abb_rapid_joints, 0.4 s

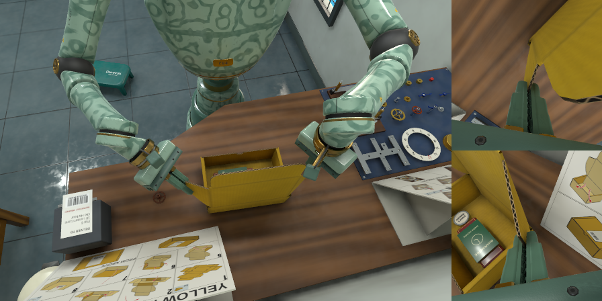R joints 28 34 -32 103 79 -68 -8, 510 -128 148, 45 63 -64, 83 -55 4, 2. L joints 66 28 -61 89 109 -129 41, 509 167 194, 5 1 -100, -83 -56 -5, 2. Torso joints 431. Base. Camera 710 -75 757, -43 7 -90, 12 99 2
T_ROB_R: MoveAbsJ [27.7,34.0,-31.5,103.3,78.8,-67.6,-7.6], vmax, fine, tool0;
T_ROB_R: g_MoveTo 2.5;
T_ROB_L: MoveAbsJ [66.5,28.5,-60.6,88.7,109.3,-129.0,40.8], vmax, fine, tool0;
T_ROB_L: g_MoveTo 2.1;
Set_torso [430.6];
Set_base [0.0,0.0,0.0];

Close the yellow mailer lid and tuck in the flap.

T_ROB_R: MoveAbsJ [6.6,11.1,-28.0,118.8,16.0,-71.7,34.8], vmax, fine, tool0;
T_ROB_R: g_MoveTo 0.0;
T_ROB_L: MoveAbsJ [67.0,30.9,-67.5,99.8,103.9,-121.6,86.4], vmax, fine, tool0;
T_ROB_L: g_MoveTo 0.0;
Set_base [0.1,-0.1,0.0];
